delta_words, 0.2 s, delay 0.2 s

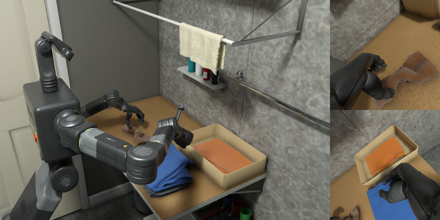R 63 774 1234, -22 51 83, 88 47 -6, 6, tips 15 32 125, 15 61 125, 7 44 75, -10 41 66, -21 39 60. L -182 931 1609, 5 100 3, -86 6 -50, 65, tips 15 -7 124, 21 -87 125, 4 -86 125, -12 -87 121, -28 -89 109. Base. Camera 1806, 0 46 89, 100 1 0

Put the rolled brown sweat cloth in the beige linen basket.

R right 0t500500500i499500500l500500500 L left 20 up 17 away 34 tipnear 5 tipright 4 open 1t500500500i500500500m500500500r500500500l500500500 B500500500
